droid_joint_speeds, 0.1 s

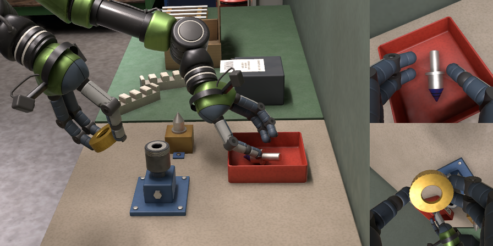R joints -29 -7 108 -39 -47 -120, 533 -32 180, 42 18 -89, -89 25 -38, 42, tips 0 -31 145, 12 28 146, -12 28 146. L joints 11 14 58 56 -56 24, 682 248 49, 76 4 -65, -11 -98 -19, 37, tips 0 28 145, 12 -27 147, -12 -27 147. Torso joints 810. Camera 998 -705 598, -39 80 -45, 91 42 -5

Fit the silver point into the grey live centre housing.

[0.00, 0.00, 0.00, 0.00, 0.00, 0.00, 0.79, 0.000, 0.000, 0.000, 0.000, 0.000, 0.000, 0.000, 0.000, 0.000, -0.02, -0.12, 0.66, -0.48, -0.57, 1.19, 0.70, 0.000, 0.000, 0.000, 0.000, 0.000, 0.000, 0.000, 0.000, 0.000, 0.000]
